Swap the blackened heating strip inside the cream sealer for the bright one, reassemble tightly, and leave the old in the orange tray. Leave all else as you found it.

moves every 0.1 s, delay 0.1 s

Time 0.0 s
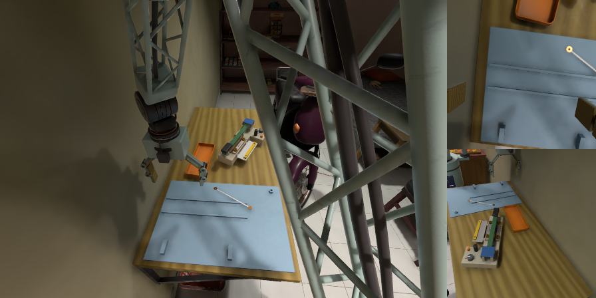C542 R457639357500600500600500492176e502460303

hold
R500498500
R500495500500500500460
R505492508500501500460
R512490520500502500460
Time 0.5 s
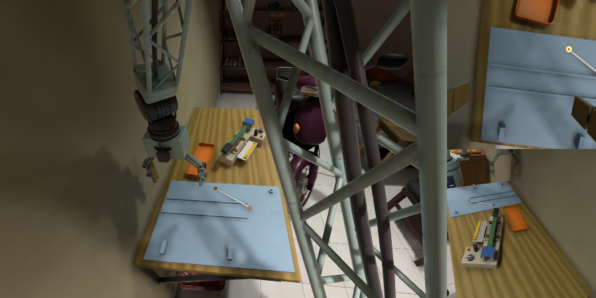C542 R457638357500600500600500492161e502459302

R521490533500503500460
R528492543500504500460
R531495549500504500460
R532498550500504500470
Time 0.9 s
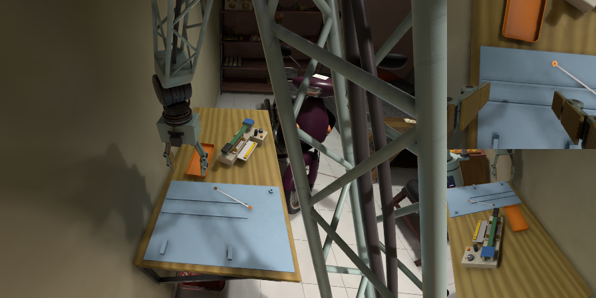C542 R466634372499600499599500487103e508460307

R532498550501504499500
R532499550502505499500
R532500550502505499500
R533500550502504498500
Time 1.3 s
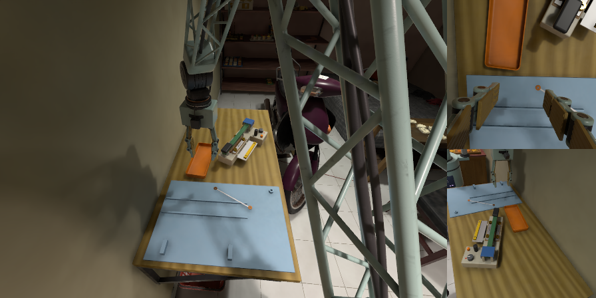C542 R480633394499600498598501481080e515464319

R532501551502504498500
R532501550502505499500
R532502551502505499500
R532502551502505499500
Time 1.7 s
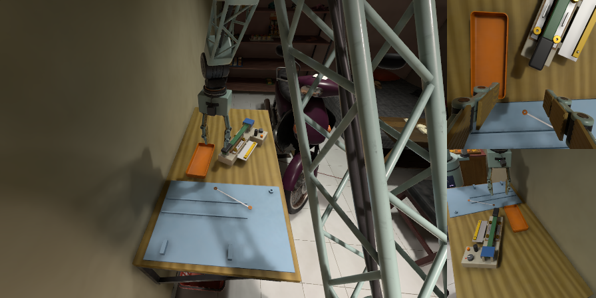C542 R494633415499600498597501474080e522470331

R531502551502505499500
R532502550502504499500
R532503550502504499500
R532504551502505499500
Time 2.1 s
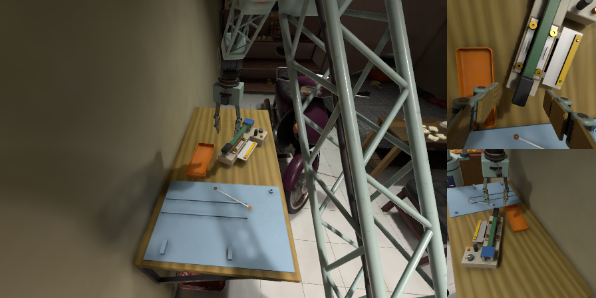C542 R507633437499600498595500468080e529479344

R532505551502505499500
R531505550502504499500
R531505550503504499500
R531506551503504499500
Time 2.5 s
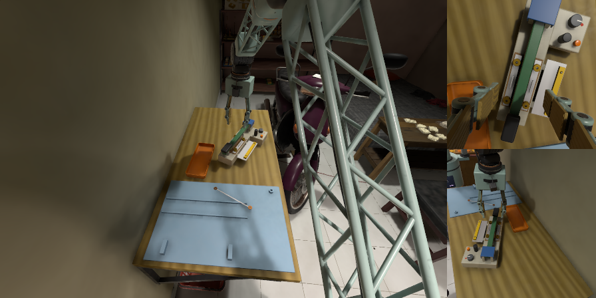C542 R521635458499600498592500462080e536490357

R532507551502505499500
R531509551502504499500
R530511549503504499500
R529512546503504499500
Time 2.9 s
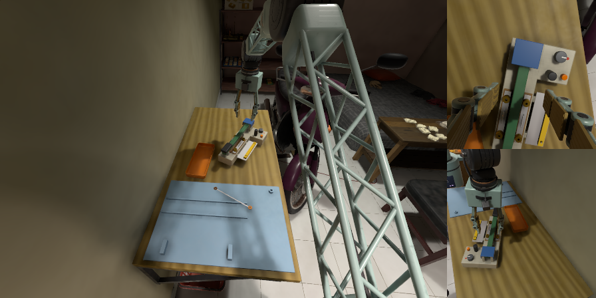C542 R534638480499600498590499456080e543506371

R523513537503504499500
R514514524502503500500
R505510512502502500500
hold
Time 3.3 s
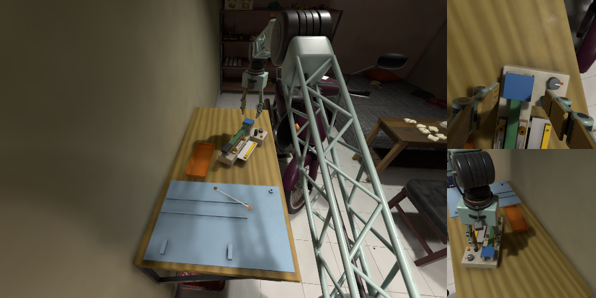C542 R543643493499600498587500451080e548523381

hold
R499500499502500499500
hold
hold
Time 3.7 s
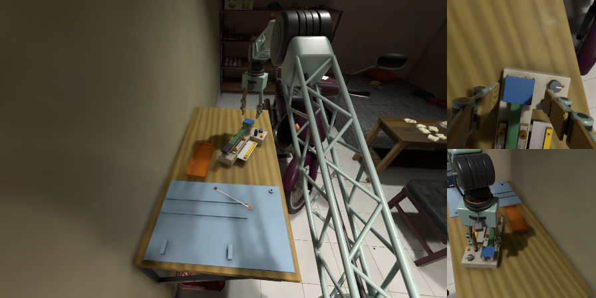C542 R543644493500600500587500451080e548523381

R499501501
R497513500
R494525499
R495531499
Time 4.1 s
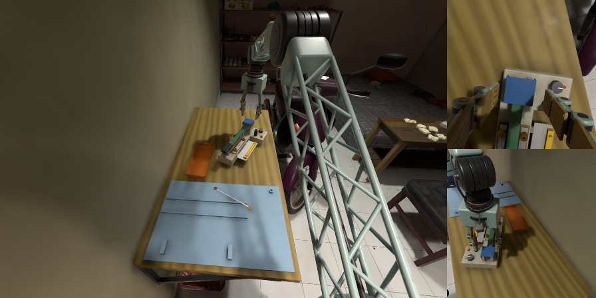C542 R542647493500600500587500451080e548523382

R498527500
R501518500
R501509500
R500503500
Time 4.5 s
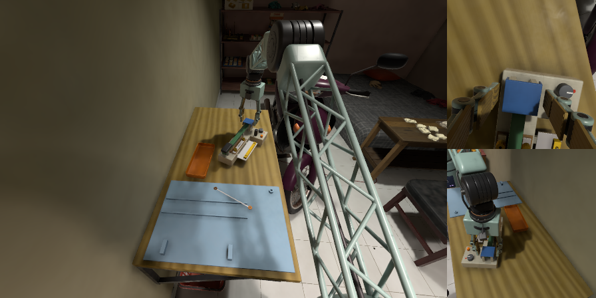C542 R541657493500600500587500451080e547528384

R500503500
hold
R500500500500500500460
R500500500500500500460
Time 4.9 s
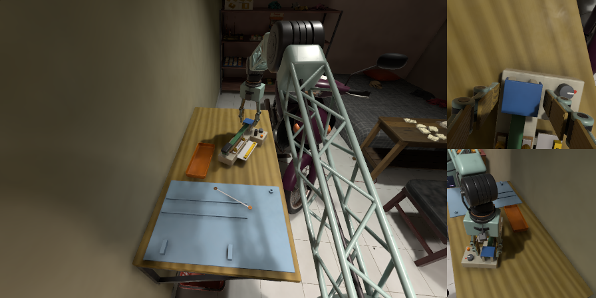C542 R541658493500600500587500451080e547528384

R500500500500500500460
R500500500500500500460
R500500500500500500490
R500500500500500500490
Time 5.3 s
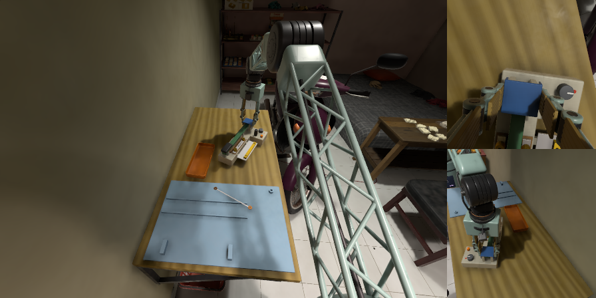C542 R541658493500600500587500451060e547528384

R500499500500500500490
R500497500499500500500
R500495500
R500493500498500500500
R500496501
R500497501
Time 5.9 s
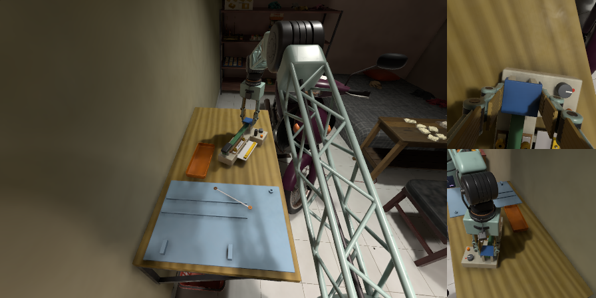C542 R541656493500600499587499451060e547528384

R500497499499500500500
R500498500
hold
hold
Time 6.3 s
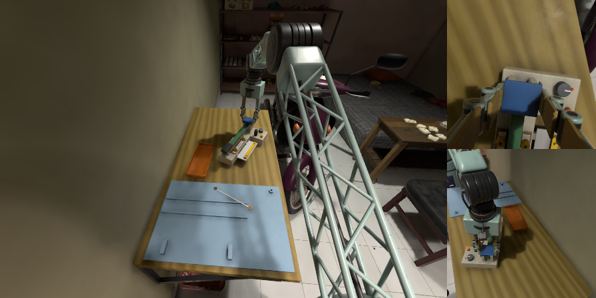C542 R541655493500600498587499451060e547529385

hold
R500497500502500500500
R500494500503500500500
R500490499
